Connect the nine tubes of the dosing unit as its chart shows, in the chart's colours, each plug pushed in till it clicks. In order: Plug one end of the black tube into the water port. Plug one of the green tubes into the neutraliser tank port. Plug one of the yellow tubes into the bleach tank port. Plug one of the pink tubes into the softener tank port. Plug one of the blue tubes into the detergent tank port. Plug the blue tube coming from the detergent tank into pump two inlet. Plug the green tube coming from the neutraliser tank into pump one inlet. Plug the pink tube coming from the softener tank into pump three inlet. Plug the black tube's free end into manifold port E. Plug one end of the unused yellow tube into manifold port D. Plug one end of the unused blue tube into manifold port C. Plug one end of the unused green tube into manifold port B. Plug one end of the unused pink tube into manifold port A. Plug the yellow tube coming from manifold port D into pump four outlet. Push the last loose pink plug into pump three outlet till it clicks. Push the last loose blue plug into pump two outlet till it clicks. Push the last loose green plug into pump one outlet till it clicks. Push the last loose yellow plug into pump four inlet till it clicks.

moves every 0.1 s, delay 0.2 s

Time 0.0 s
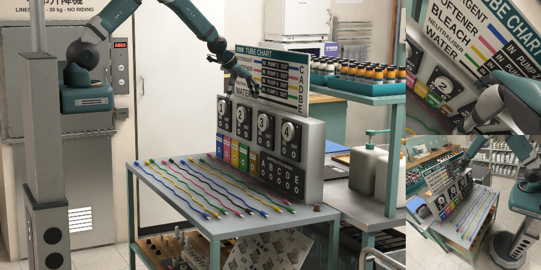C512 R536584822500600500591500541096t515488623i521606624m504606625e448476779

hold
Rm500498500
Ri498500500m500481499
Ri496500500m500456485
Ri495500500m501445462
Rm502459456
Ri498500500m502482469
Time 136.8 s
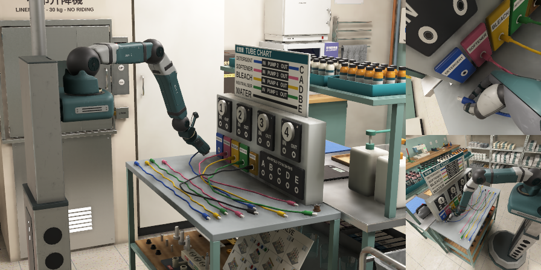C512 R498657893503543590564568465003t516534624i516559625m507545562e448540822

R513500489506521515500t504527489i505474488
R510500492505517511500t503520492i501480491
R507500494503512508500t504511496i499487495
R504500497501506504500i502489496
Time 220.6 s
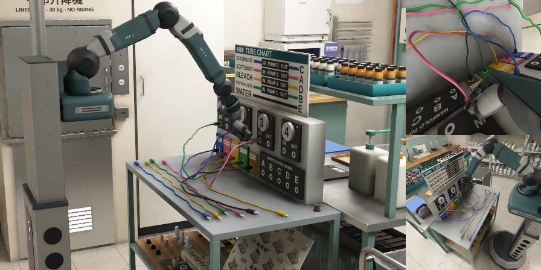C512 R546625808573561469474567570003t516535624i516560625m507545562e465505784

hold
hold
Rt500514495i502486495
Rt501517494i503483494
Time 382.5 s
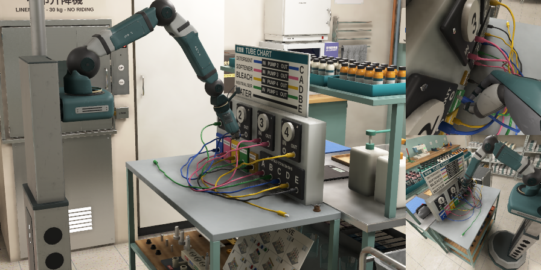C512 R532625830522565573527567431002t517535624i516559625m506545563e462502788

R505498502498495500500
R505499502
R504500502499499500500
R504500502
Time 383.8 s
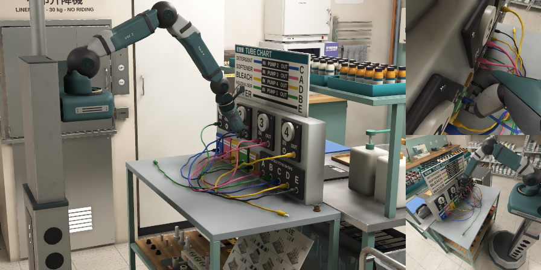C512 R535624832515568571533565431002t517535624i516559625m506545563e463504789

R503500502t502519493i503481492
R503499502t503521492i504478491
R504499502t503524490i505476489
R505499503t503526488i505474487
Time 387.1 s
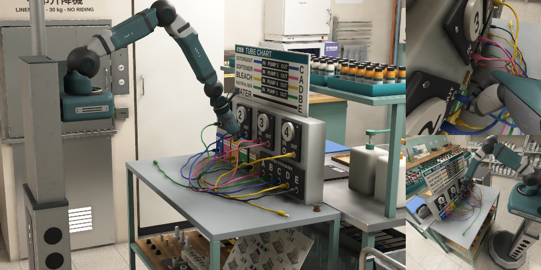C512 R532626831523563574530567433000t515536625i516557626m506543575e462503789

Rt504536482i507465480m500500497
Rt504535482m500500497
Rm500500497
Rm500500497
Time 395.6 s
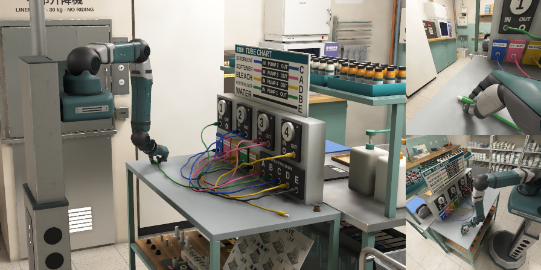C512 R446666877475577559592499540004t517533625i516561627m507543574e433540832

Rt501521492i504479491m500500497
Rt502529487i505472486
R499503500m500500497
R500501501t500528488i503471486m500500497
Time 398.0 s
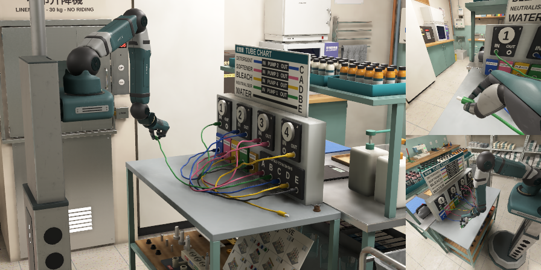C512 R448633873476576560594503535002t516535624i517559626m507545563e431506823

R527479491506525521500t502517494i501483493
R530488491507527524500t503518494i503482493
R531492492508529524500t503521492i504479491
R531493492508530523500t503524491i504477490
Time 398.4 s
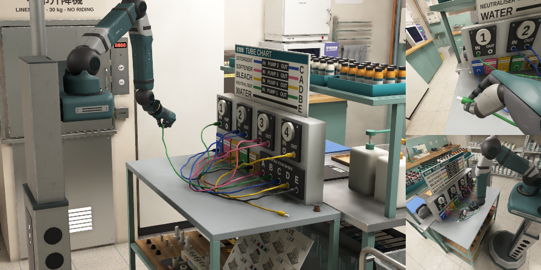C512 R459622870478562576594533500002t516535624i516559626m507545562e433496815

R531493491508530523500t504526489i505474488
R531493491508530522500t504529487i503471486
R530493491509531522500
R531493493509531521500t506528487i505472486
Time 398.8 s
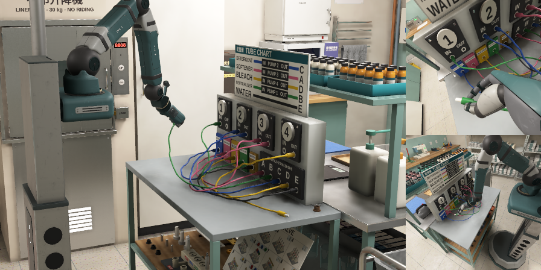C512 R471619868493549587575560472002t515535624i517559626m507545562e436493810

R534495494507529519500t506528488
R538499496506526516500
R542505499503519510500
R544510502501512505500
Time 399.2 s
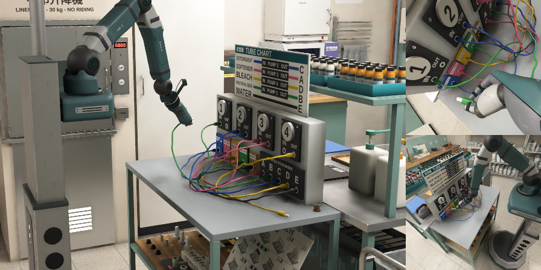C512 R488617866521540589536581455002t516535624i516559626m507545562e439492807

R543512504499506502500t505522492i504478491
R539513505498503500500t505523491i504477490
R532511505t505526489i505475488
R526508505499500499500t505529487i504472486
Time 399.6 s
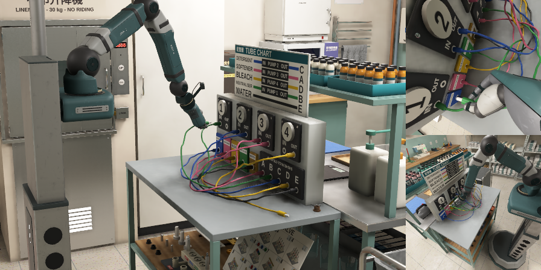C512 R504622869527542586530582451002t517535624i519559626m507545562e447500807

R521506505499500499500t504525489i502474488
R517506505t504518493i503482493m500501500
R510503503t503513496i502487496
Ri501486495
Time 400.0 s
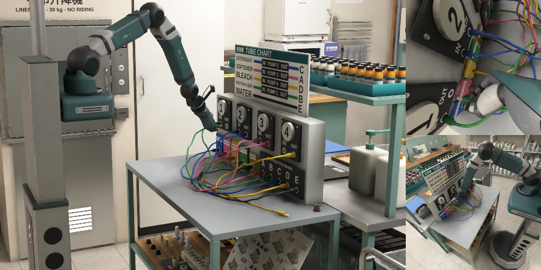C512 R512625871528543586531581450002t517535624i517559626m507545562e451506808

hold
hold
hold
R503500501501501500500
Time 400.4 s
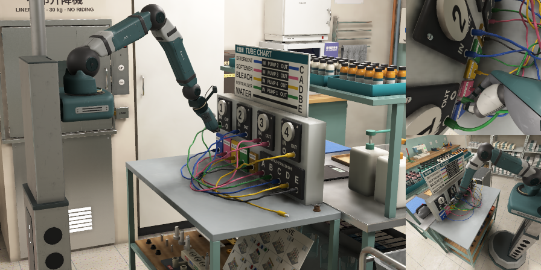C512 R513625871528543586531581450003t518534625i516559626m507546562e451507808

R505500502501502500500
R506500502
R505500501501501500500
R504500501
R504500501
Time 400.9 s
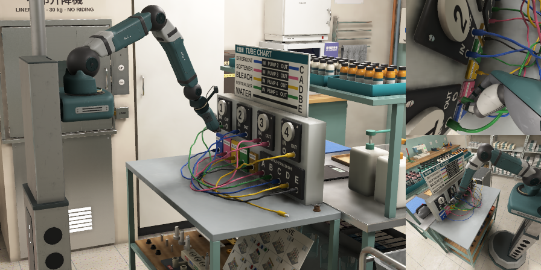C512 R515625872529542586530581450003t518534625i516559626m507546562e452508808

R504500502
R504500502500500500500
hold
Rt502515495i503484494
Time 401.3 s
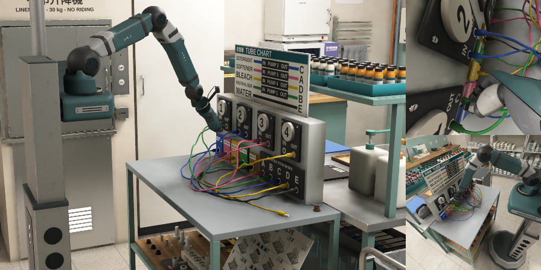C512 R516625873530542586530581450003t518534624i516559626m507546562e452509808

Rt502518494i503482493
Rt502521492i504479491
Rt503525490i505475489
R502500501t504528488i506472487
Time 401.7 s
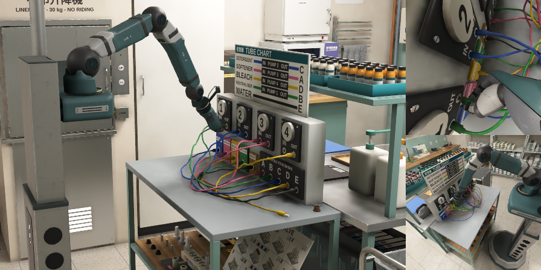C512 R517625873530542586530581450003t517535624i516559626m507546562e452509808

R503499502t504529487i506471486
Ri506471486
Rt504529487
R503499502
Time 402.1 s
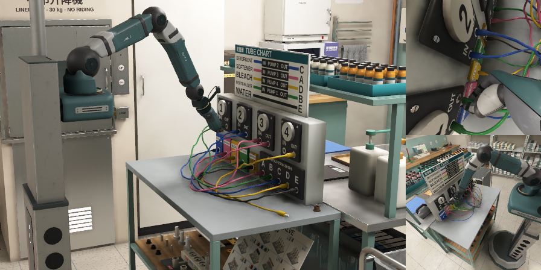C512 R517625873530542586530581450002t517535624i516559626m507546562e452509808

R503499503
R504499503
R505499504
R507499504
R507499505
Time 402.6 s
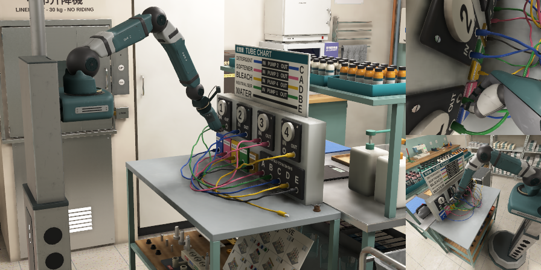C512 R517625873529542586530581450002t516535624i516559626m507546562e452509808

R507499505
hold
hold
hold
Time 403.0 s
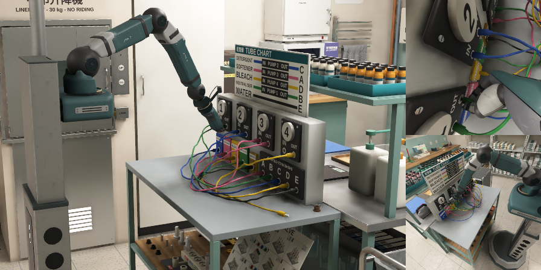C512 R518625874530542586530581450002t516536624i516559626m507546562e453510809

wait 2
R502499501t503515495i503484494
R500500500500500500500t500499500i500499500
R499500500t500498500i500502500
R498500500500501501500t500496500i500504500
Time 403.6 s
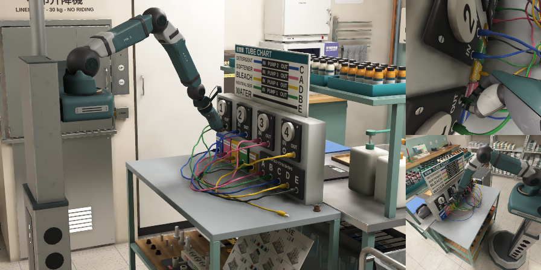C512 R518625873530542586530581450003t516535624i516560626m507546562e453510808

R494500499500502502500t500495500i500505499m500500502
R490500497499502503500t499495500m500497504
R491500497499502503500t499497500i499502500m500498508
R493500498500502503500t499499500m500499504
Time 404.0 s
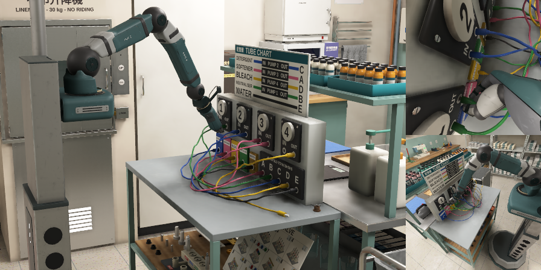C512 R516625873530543585526582449011t516529624i516565625m507545564e452509809

Ri500499500m500500503
Rm499500502
hold
Rm500500502
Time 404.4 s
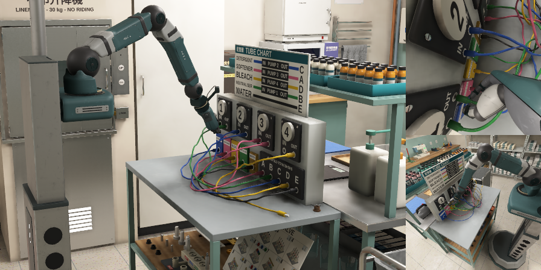C512 R514625872530544584523582449011t515528624i515565625m506543570e451508809

Rt500505500i500495500m500500504
R500501499
R500502499t500505500i500495500
R500502499t500505500i501494500m500501501
Rt500504500i501495500
Rt500504500i501494500
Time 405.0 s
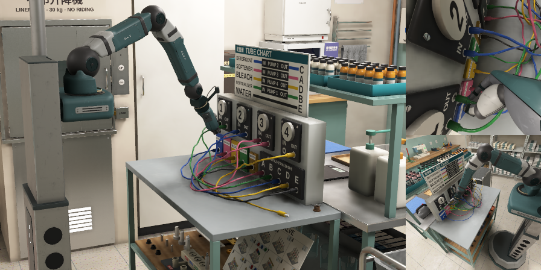C512 R514626872530544584523582448003t515533624i516560626m506543574e451508809

Rt500501500i500498500
Rt501510496i502489495m500500498
Rt502518493i503482492m500500497
Rt502522491i504477490m500500497
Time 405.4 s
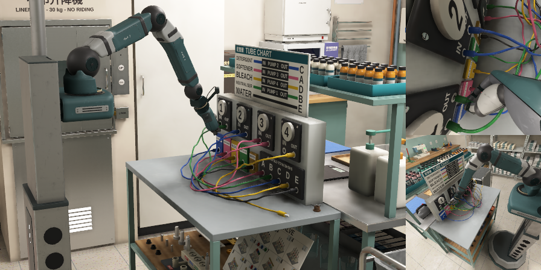C512 R514626872531544584523582448000t515536625i516557626m506544574e451508809

Rt502522492m500500497
Rt502522491i504477490m500500497
Rt502523491i504477489m500500497
Rt502524490i504475488m500500497
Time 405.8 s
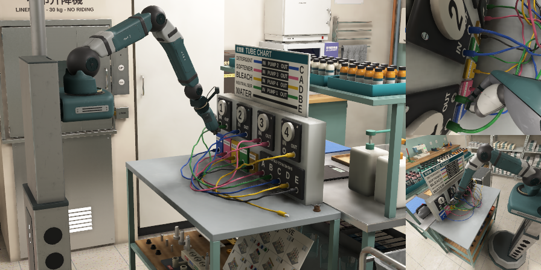C512 R514626872530544584523582448000t516537624i517555626m506544570e451508809

R502499501t502525490i504475488m500500497
R503498502t502525489i504474487m500500497
R505498503500500500500t503527488i505472486m500500497
R507497505t504530486i506469484m500500497
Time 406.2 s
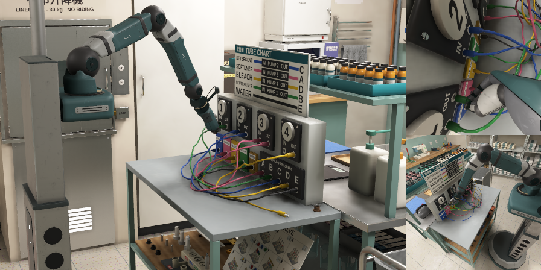C512 R514626872530544584523582448000t515538624i516555626m506544566e451508809

R509497506t504533483i507466481m500501498
R511496507t505534483i507465480
R513496508m500501499
R515495510i508464479
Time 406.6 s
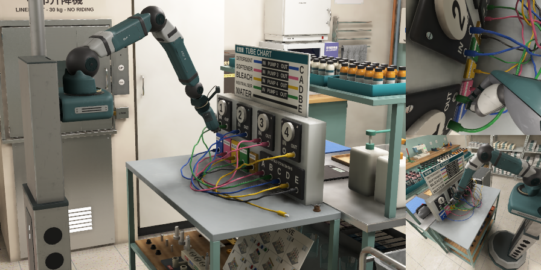C512 R515626873530545584523582447000t514539624i516556626m506545563e451509809

R515494510
R515494510
R512494509
R513494510
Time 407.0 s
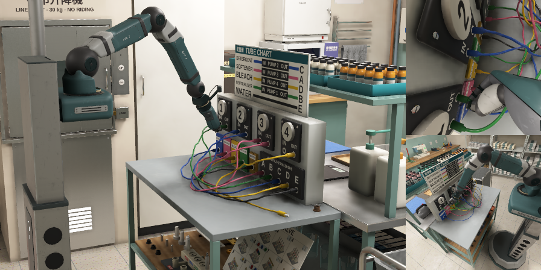C512 R516625873530546584522582447000t513540623i516557626m507545563e452509809

hold
hold
R505499503
R499502497
R498503497
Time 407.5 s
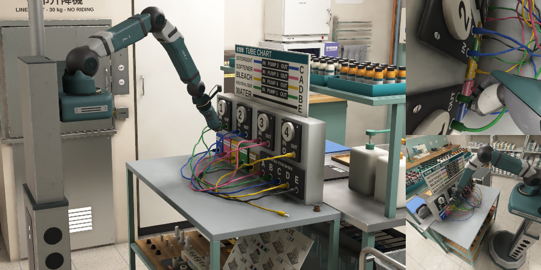C512 R516625874530546583522582447000t513541623i516558626m507545563e452509809

hold
hold
hold
Rt505530485i507467482m500499501
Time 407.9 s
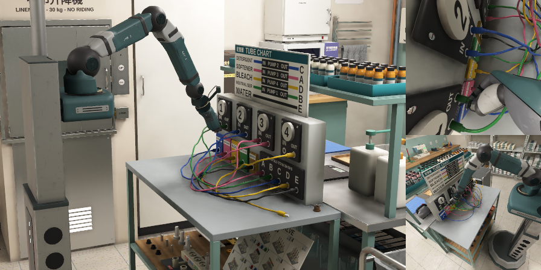C512 R515626873531544584523582448000t514540624i516556626m507545563e452508809

Rt503514494i504482492m500499505
Rt501496499i500502498m500499508
Rt500489500i498509499m500499509
Rt498489500i495510499m500499507
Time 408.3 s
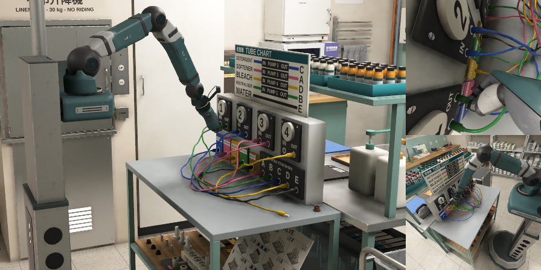C512 R515626873530544584523582448000t516538624i519556626m507544566e451509809

Rm500500502
Rt500497501i499503501m500500502
Ri500500501
R500497495t500501500
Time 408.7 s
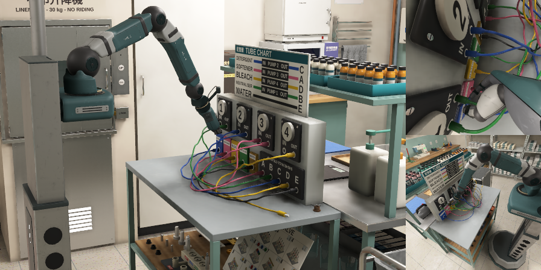C512 R515626873531544584523582448012t515527624i515566625m507543573e451508809

R500492488500501500500t500501500
R495485483500502500500
R488478483
R482474479499498498500
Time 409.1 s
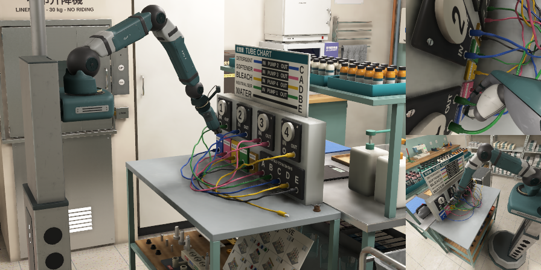C512 R515624870531544584523582448012t515528624i515566626m507543575e451504806

R478472471496493496500
R487481460491486491500
R506499448486479485500
R522510442482475481500
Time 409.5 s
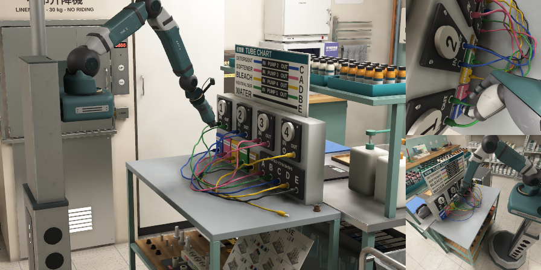C512 R507613859528546584530579447011t515528625i515566626m507543575e446491799

R527509440479474480500
R527503439477474481500
R525500439476475482500
R525500440474475483500
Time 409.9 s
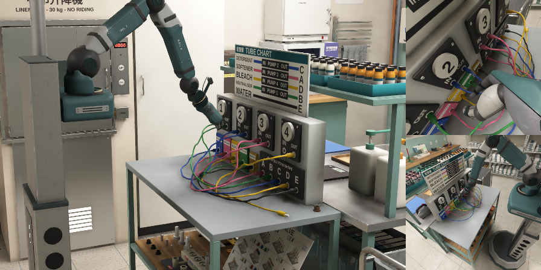C512 R515616835513562577567552447011t515528625i515566626m507543575e454491788

R525500442473475485500
R525499443473476486500
R524499443472476487500
R523499444471476488500
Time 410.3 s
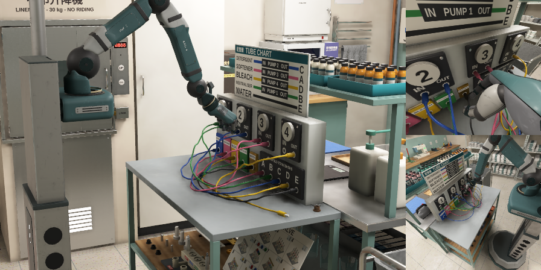C512 R526617810507584554592516464011t515528625i515566626m507543575e458491776

R522500446470476489500
R522504447470476490500
R521510447469477491500
R521509447469477492500
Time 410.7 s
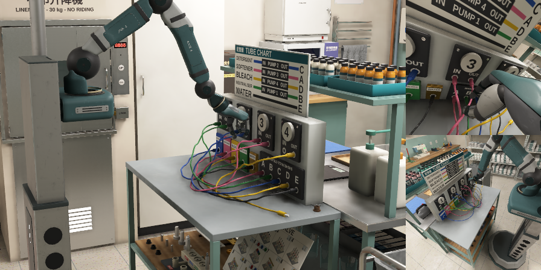C512 R537618784511598513599488501011t515528625i515566626m507543575e462492766

R520502448468478493500
R519495448468478494500
R520491447468479495500
R520496449472484496500
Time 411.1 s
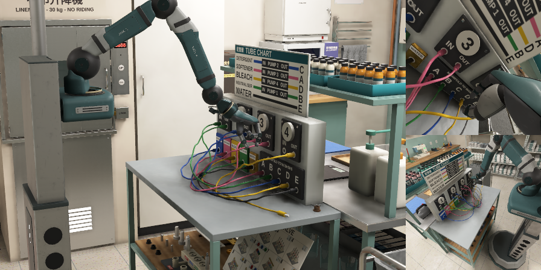C512 R545619764522595479593486535011t515528625i515566626m507543575e465495758

R518506453480490498500
R514519461488496499500
R511532471493499499500
R507541480
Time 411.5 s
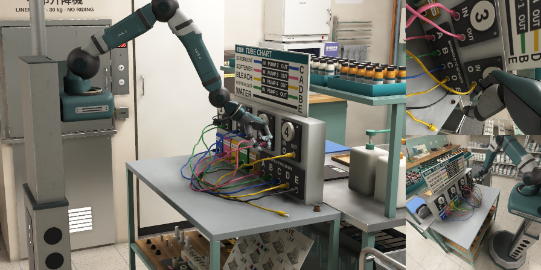C512 R554621742533581452583498555011t515528625i515566626m507543575e468501751

R505544486498501500500
R505545487499501500500
R504545488499502500500
R505543487500502499500
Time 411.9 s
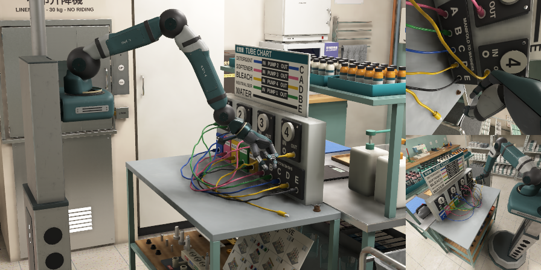C512 R557636735533579449584500555011t515528625i515566626m507543575e475517747

R506539485500503499500
R507531483500503500500
R507520482500503500500
R506510487
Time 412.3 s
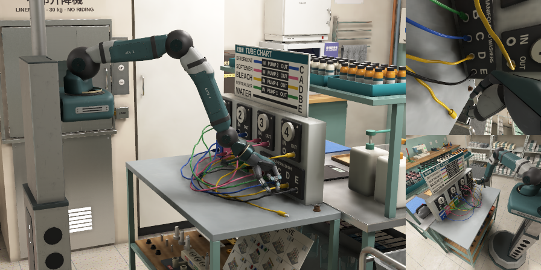C512 R559653729532579448585500552011t515528625i515566626m507543575e479533744

R502504494
hold
hold
R500499500
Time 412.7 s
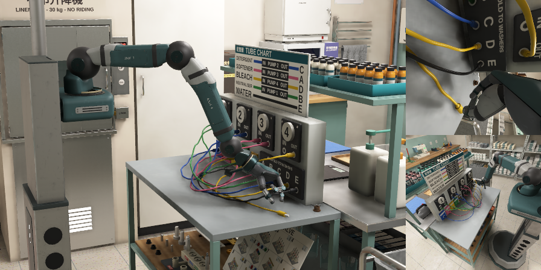C512 R561658724531579447587500550011t515528625i515566626m507543575e479537742

hold
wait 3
R502506496500500500500
R504513492500501500500
R505518489499501500500
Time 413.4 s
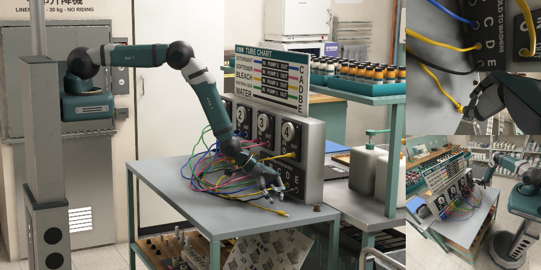C512 R562658724531579447587500550011t515528625i515566626m507543575e479538742

R505518489499501499500
R504514492
R503509494500501500500
R503506495
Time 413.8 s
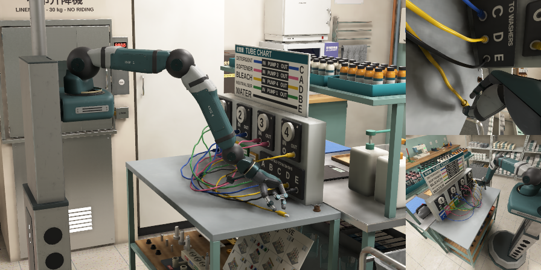C512 R563665720530578446587500549011t515528625i515566626m507543575e479546740

R502506496
R501504498
hold
Rt501500500
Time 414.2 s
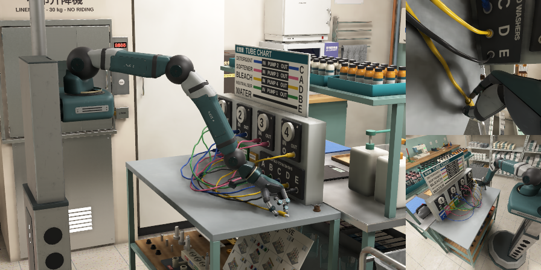C512 R565667718530578445588500548011t514528624i515565626m507543575e479549739

hold
Rt501505500i501495500
hold
Rt501506500i501494500
Rt501505500i501493500
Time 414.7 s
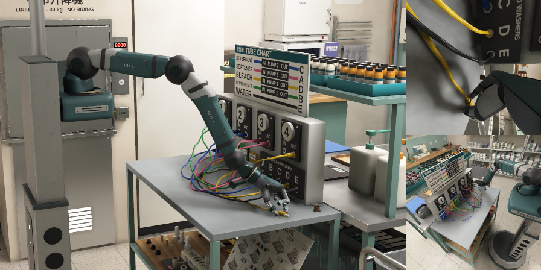C512 R565666718530578445588500548007t515531625i515563626m507543575e479549739

Rt500505500i501492500
Rt501506498i502492497m500500499
Rt502516494i503482492m500500497
Rt503526489i505472487
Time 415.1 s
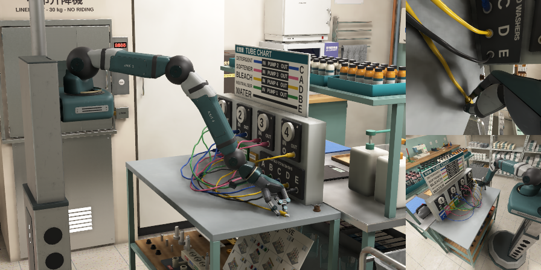C512 R565666718530578445588500548004t515533625i515561627m507543574e479549739

Rt503527488i506470486m500500497
R498503499m500500497
R498502499t503525489m500500497
R498501499m500500497
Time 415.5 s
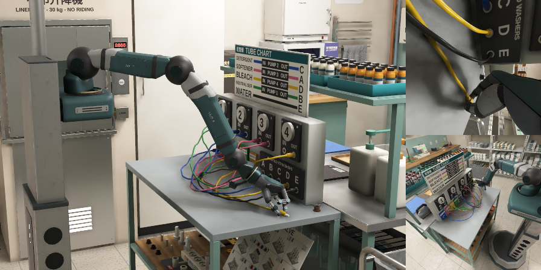C512 R565666718530578445588500548001t515536624i515561626m507544571e479549739

R498500499m500500497
R499499499
R500497499500500500500m500500497
R500495499t501519493i504477491m500500497
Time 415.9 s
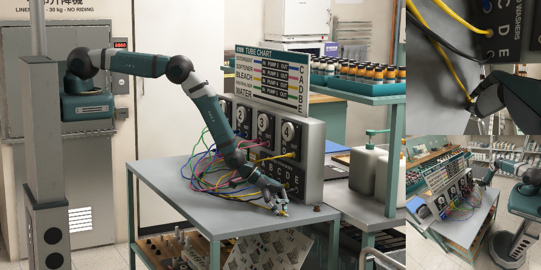C512 R564666718530578445588500548001t515536624i515560626m507544567e479548739

R500495500t501511496i503484494m500500497
R500497500t501511497i503485495m500501497
hold
Rt501512496
